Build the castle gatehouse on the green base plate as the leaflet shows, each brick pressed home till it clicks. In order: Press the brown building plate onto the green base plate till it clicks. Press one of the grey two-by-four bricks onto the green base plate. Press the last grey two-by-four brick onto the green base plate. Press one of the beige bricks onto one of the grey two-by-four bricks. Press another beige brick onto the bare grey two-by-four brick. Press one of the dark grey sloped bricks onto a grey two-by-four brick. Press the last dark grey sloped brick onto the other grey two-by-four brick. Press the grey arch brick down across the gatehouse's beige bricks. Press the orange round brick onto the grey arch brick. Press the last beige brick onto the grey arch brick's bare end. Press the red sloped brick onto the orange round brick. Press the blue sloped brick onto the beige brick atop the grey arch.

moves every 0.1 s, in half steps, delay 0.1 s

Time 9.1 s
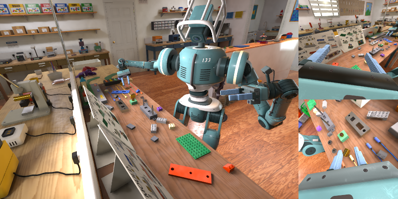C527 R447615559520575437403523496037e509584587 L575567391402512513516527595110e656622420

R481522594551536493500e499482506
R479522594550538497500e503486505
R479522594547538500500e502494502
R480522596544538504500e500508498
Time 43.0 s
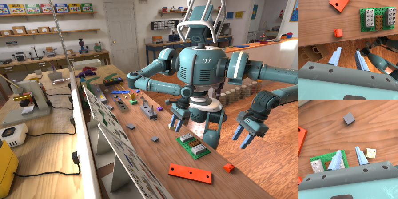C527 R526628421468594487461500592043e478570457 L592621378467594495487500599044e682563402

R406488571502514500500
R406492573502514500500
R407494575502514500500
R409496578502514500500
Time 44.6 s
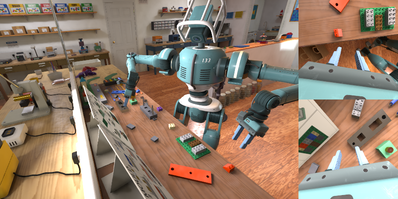C527 R449625494465594505505497600043e468560566 L592621378467594495487500599044e682563402

R427500596500514502500e568496571
R429498597500514502500e562496553
R433500596502514502500e555496545
R433498598501514504500e548498533
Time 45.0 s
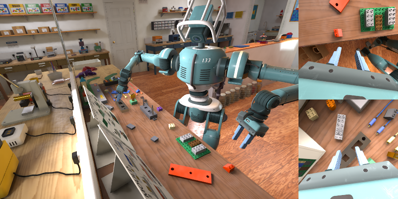C527 R435625513465593508514497599043e479559577 L592621378467594495487500599044e682563402

R432498599499514504500e545498529
R435500598500514502500e532498520
R437500598500514502500e524498514
R437500598499514504500e518502510
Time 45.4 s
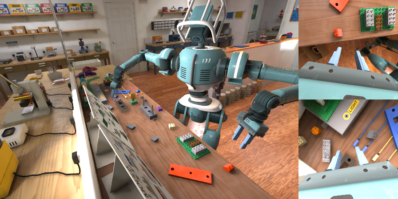C527 R420626534464593511525498597043e489559583 L592621378467594495487500599044e682563402

R438502603499514504500e509502504
R440502601502512502500e505502503
R442504602502512502500e496504499
R442506602500512502500e491506496
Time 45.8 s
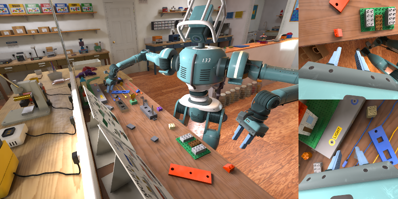C527 R407626557464592515534498594043e491559584 L592621378467594495487500599044e682563402

R444506602499512504500e484508490
R447506605500512502500e478510487
R456508597500510502500e474512486
R467514583502506502500
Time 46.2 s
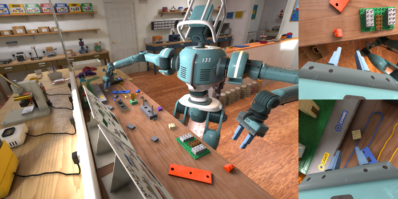C527 R395628579465592517543500590043e488561583 L592620378467594495487500599044e682562402

R480514563
R488510542500502502500
R495506521500502500500
hold
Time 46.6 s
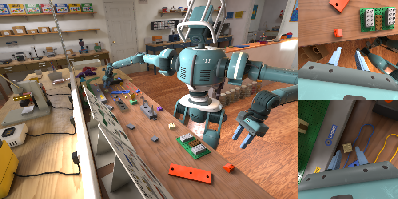C527 R391630592464592518545500589043e484563580 L592621378467594495487500599044e682563403

hold
R500500500
R500502500
R494516499
R488532497
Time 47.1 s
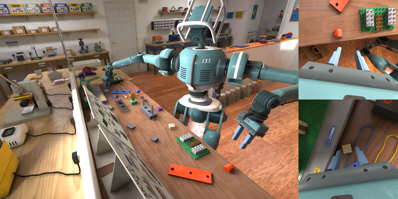C527 R390630592465592518545500589043e484563580 L592621378467594495487500599044e682563402

R486540499
R486542499
R491532502
R496518501
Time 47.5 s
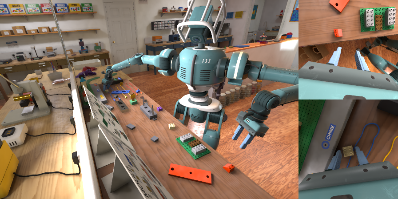C527 R388638592465592518545500589043e479565576 L592621378467594495487500599044e682563402

R498508502
hold
hold
hold
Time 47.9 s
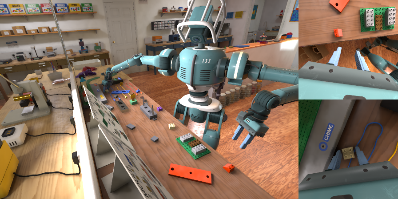C527 R387641592464592518545500589043e477565575 L592621378467594495487500599044e682563402

R502500500500500500460
R502500500500500500460
R500500500500500500460
hold
hold
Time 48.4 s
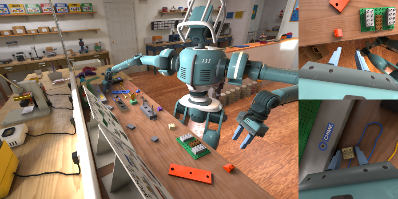C527 R387641592464592518545500589043e478565575 L592621378467594495487500599044e682563402

hold
R500500500500500500463
hold
R500492498
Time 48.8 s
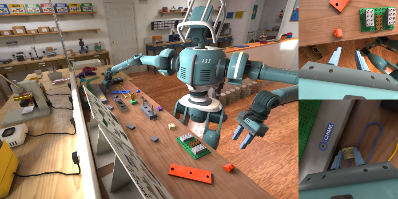C527 R387641592464592518545500589030e477565575 L592621378467594495487500599044e682563402

R499476496
R501456488500498500500e516494512
R505430468500494500500e524488520
R514414448500488500500e531480526
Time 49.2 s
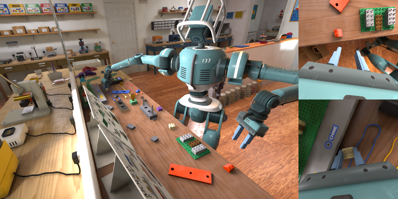C527 R387634590464592518544500590030e479564576 L592620378467594495487500599044e682563402

R526412430500482500500e538478529
R537418420500476500500e543484528
R546428414500470500500e543488528
R553440410500468500500e540490523
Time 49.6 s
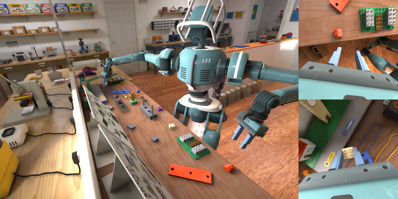C527 R394615574461591512530500595030e488560582 L592620378467594495487500599044e682563402

R559448405500466500500e537492519 Le500498500
R563456402500464500500e530494513
R565462402500464498500e526498512
R567466402500462498500e517498506
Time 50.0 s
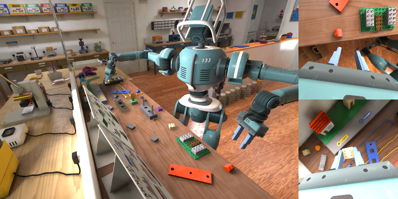C527 R407604554459591503505499600030e496558587 L592621378467594495487500599044e682563402

R568470401500462498500e511498505
R572474401502460498500e506498501
R572476399500460498500e497498497
R572480399501460496500e487502495
